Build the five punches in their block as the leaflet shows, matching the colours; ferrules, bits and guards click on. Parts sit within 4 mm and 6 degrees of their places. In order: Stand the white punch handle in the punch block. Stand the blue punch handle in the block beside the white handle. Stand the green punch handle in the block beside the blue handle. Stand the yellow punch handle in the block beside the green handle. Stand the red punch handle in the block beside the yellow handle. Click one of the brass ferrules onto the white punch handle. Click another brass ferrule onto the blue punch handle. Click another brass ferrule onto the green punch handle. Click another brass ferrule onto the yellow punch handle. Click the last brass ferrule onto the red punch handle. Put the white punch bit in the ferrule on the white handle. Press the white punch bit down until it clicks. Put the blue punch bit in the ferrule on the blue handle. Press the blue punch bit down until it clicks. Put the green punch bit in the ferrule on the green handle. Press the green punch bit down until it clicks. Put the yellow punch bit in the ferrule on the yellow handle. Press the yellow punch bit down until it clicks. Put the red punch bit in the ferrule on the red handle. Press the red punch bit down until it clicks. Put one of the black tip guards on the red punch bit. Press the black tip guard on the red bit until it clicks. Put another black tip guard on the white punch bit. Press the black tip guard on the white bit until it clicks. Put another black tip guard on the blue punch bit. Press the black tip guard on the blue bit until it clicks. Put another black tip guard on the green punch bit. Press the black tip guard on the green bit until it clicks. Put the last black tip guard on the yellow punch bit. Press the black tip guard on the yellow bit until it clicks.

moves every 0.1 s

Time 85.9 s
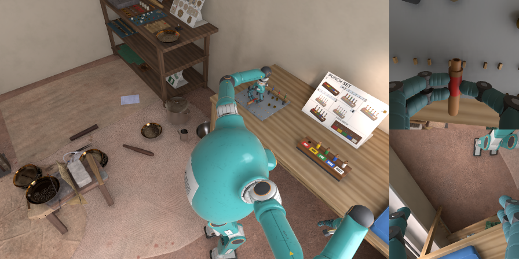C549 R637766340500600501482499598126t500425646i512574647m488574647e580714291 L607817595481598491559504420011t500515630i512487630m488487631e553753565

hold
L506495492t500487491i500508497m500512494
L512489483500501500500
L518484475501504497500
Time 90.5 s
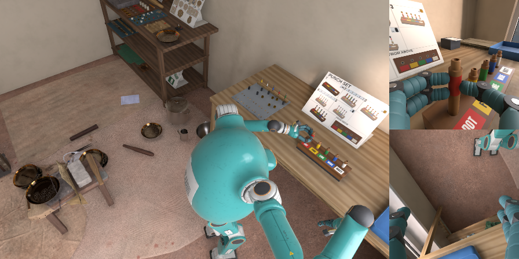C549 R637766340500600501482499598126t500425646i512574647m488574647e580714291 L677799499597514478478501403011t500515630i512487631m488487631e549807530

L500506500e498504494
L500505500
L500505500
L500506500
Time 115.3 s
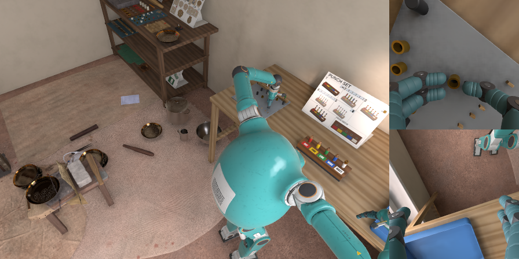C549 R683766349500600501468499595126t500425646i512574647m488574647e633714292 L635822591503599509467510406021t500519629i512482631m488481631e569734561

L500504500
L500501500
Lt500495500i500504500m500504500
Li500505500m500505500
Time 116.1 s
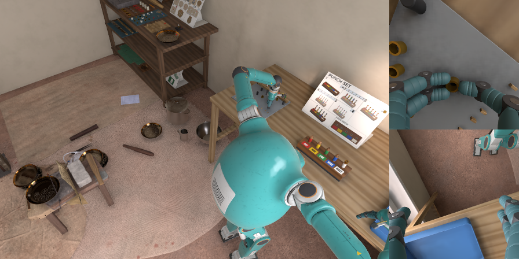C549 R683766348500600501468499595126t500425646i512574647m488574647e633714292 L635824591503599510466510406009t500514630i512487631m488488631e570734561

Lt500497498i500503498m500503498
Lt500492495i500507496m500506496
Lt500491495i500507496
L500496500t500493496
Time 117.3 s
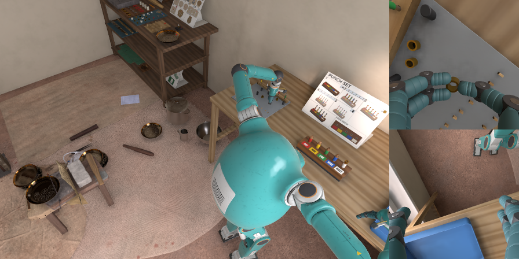C549 R683766349500600501468499595126t500425646i512574647m488574647e633714292 L635815591503599510466510406008t500513629i512488631m488489630e568730561

hold
L504496492
L510491483
L515486473498500500500
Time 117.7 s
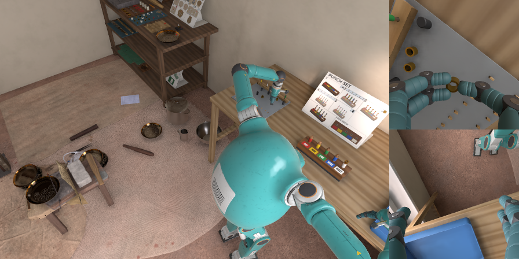C549 R683766349500600501468499595126t500425646i512574647m488574647e633714292 L638812586504599509466510406008t500513629i512488631m488489630e568729561

L519484465497500501500
L522482461496500501500e510497500
L523481459495500501500
L523481458495500501500
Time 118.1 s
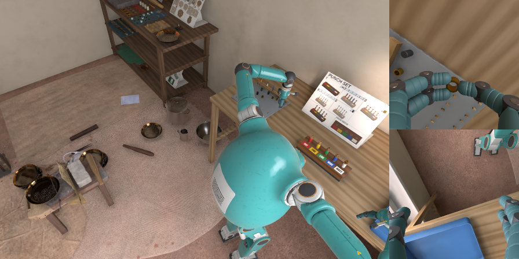C549 R683766348500600501468499595126t500425646i512574647m488574647e632714292 L647804568502600503466504406008t500513629i512488631m488489630e572728561

L523484458495501502500
L524482458495501501500i500508495
L523482457495500501500
L523482458495500501500
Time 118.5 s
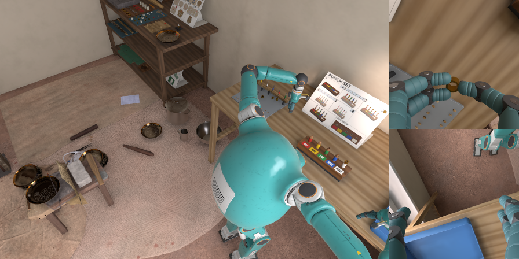C549 R683766349500600501468499595126t500425646i512574647m488574647e633714292 L656797551501600497465498406008t500513629i512488631m488489630e581731561

L524482458495500501500
L524484458495500501500
L524487456495500501500
L524492455495500501500
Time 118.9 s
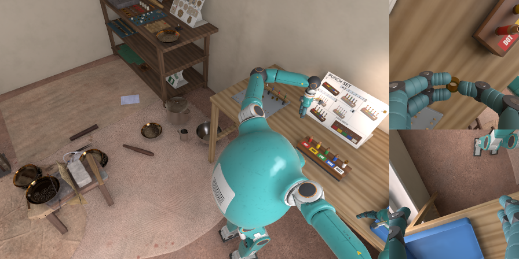C549 R683766349500600501468499595126t500425646i512574647m488574647e632714292 L668789530499599490465490407008t500513629i512488631m488489630e595734558

L524496455494501501500
L525498455495501501500e536506488
L525499456495500501500
L525500455495500501500
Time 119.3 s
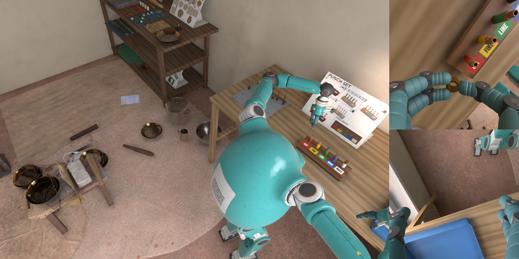C549 R683766349500600501468499595126t500425646i512574647m488574647e633714293 L678788509496598482465482408008t500513629i512488631m488489630e611738553

L525499455495500501500
L524501455495500501500
L525500455495500500500
L525500455496500500500
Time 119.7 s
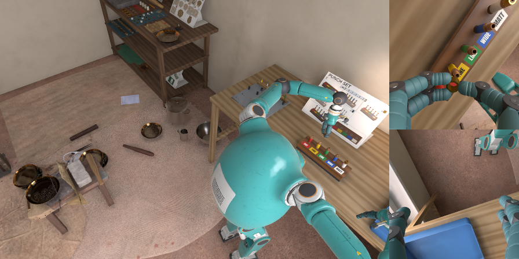C549 R683766349500600501468499595126t500425646i512574647m488574647e633714292 L689788489495597475465475410008t500513629i512488631m488489630e626741543

L525501455496501501500
L525501455495501501500
L523502458495500501500
L518509467497500500500
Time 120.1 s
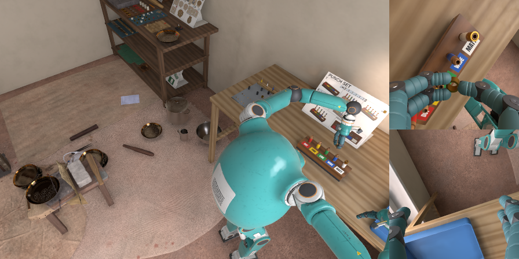C549 R683766348500600501468499595126t500425646i512574647m488574647e633714292 L699789470492595469465468412008t500513629i512488631m488489630e639743529

L511517479498500499500
L505516491
L502511498
L500505500
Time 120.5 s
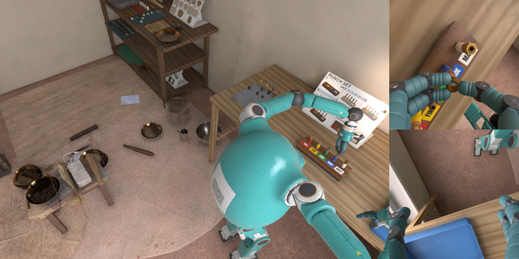C549 R683766349500600501468499595126t500425646i512574647m488574647e633714292 L701795466493594468465467412008t500513629i512488631m488489630e642746524

hold
hold
L500500501
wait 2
L500501500500500501500
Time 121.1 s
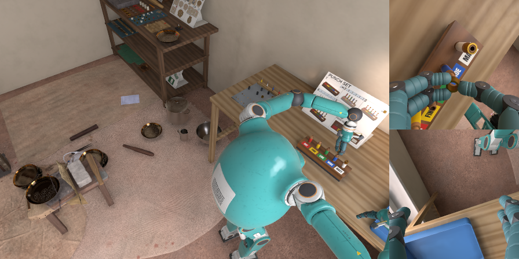C549 R683766349500600501468499595126t500425646i512574647m488574647e633714292 L701795466493594468465467412008t500513629i512488631m488489630e642747525

L500504500501500502500
L500505500501501502500
L500505500
L500504499
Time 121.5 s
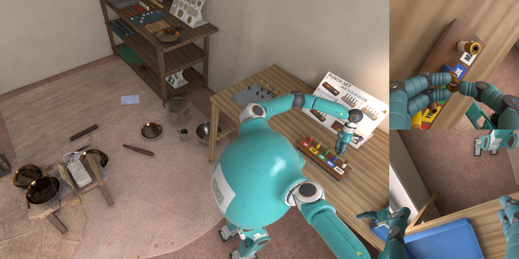C549 R683766348500600501468499595126t500425646i512574647m488574647e633714292 L701797466491594469465467412008t500513629i512488631m488489630e642747523

L499503498
L499501497
L499501497506500498500
L499500497514500495500
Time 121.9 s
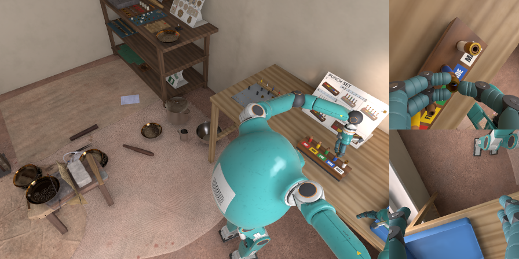C549 R683766349500600501468499595126t500425646i512574647m488574647e633714292 L701798465493597475464474410008t500513629i512488631m488489630e643747523

L499500497518500494500
L499501498518500493500
L500502498518500493500i500509495m500506498
L499502498517500494500
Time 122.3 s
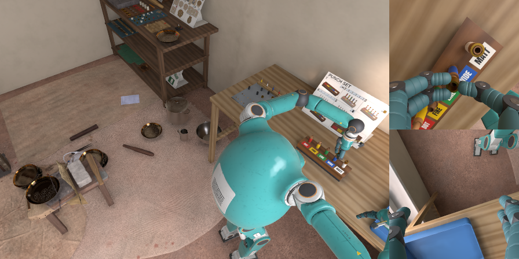C549 R683766349500600501468499595126t500425646i512574647m488574647e633714292 L700799464503600502463503407008t500513629i512488631m488489631e646741519

L499502499511500496500
L500503500505500498500
L500504501
L500505501
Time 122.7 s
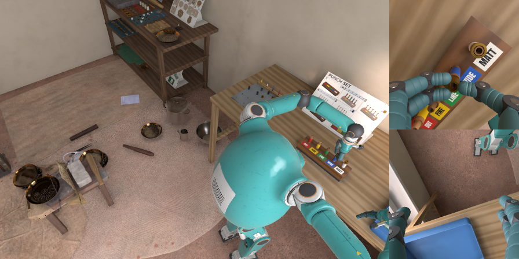C549 R683766349500600501468499595126t500425646i512574647m488574647e633714292 L700800465506599509463511408008t500513629i512488631m488489631e647740516

L501506501
L501505501
Lt500491495i500510494m500506497
L500500500t500490494i500511493m500507496
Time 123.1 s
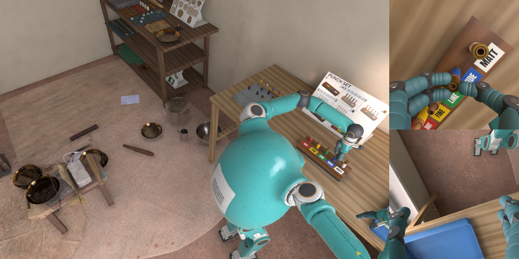C549 R683766348500600501468499595126t500425646i512574647m488574647e633714292 L701801465507599509463511408008t500513629i512488631m488489630e647741516

hold
hold
hold
hold
hold
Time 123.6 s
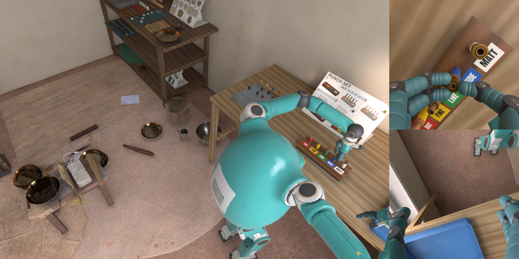C549 R683766348500600501468499595126t500425646i512574647m488574647e633714292 L701801465506599509463511408008t500513629i512488631m488489630e647741516

L499505500t500489494
L499509500t500488493i500513492m500509496
L499511500t500486491i500514491m500510495
L500513500t500485490i500515490m500512494
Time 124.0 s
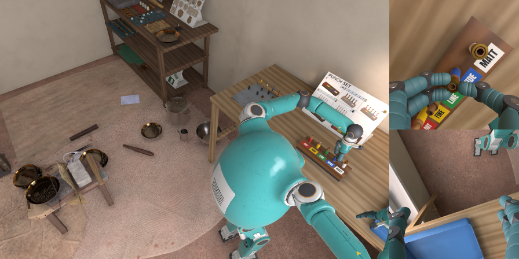C549 R682766348500600501468499595126t500425646i512574647m488574647e633714292 L701801465507599509463511408008t500513629i512488630m488489630e647741516

L500514500t500483488i500516491m500515491
L499511501t500482488i500517491
L499506501m500516492
L499501501
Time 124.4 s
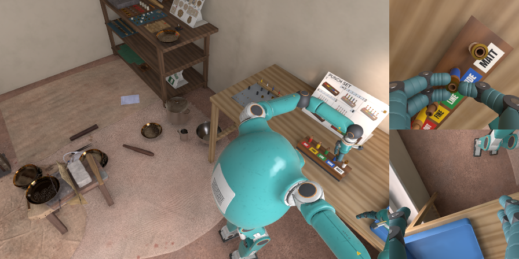C549 R683766348500600501468499595126t500425646i512574647m488574647e633714293 L701801465507599509463511408008t500513628i512488630m488489629e647741516

L500501501
L500501500
hold
hold
Lt500486491i500513493m500512493
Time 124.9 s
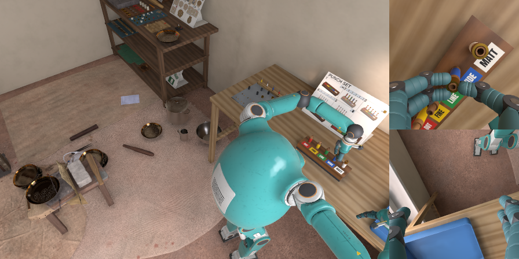C549 R683766348500600501468499595126t500425646i512574647m488574647e632714292 L700801465506599509463511408008t500513629i512488631m488489630e647741516

Lt500495497i500505498m500504498
Lt500501500i500499500m500499500
Lt500502500i500498500m500498500
Lt500504500i500496500m500496500
Lt500504500i500496500m500496500
hold
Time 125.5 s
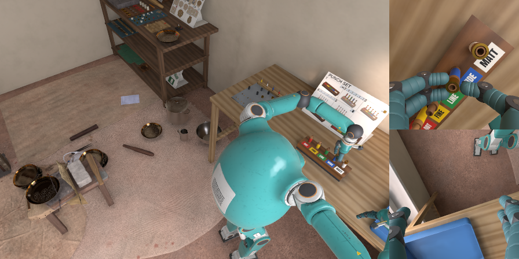C549 R683766348500600501468499595126t500425646i512574647m488574647e633714292 L700801465506599509463511408015t500517629i512485631m488486630e647741516

Lm500498500
L500498500
L500490501t500500501
L499482504
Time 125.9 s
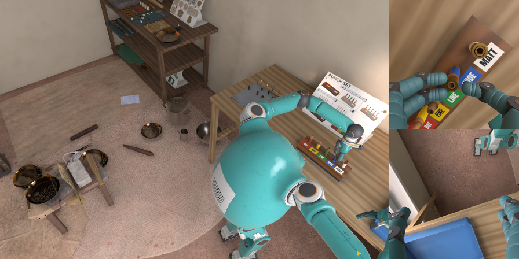C549 R683766348500600501468499595126t500425646i512574647m488574647e632714292 L700800465506599509463511408018t500518629i512483631m488484630e647740516

L491482517
L483487531m500499500
L479494542
L476501546t500501500i500498500m500498500
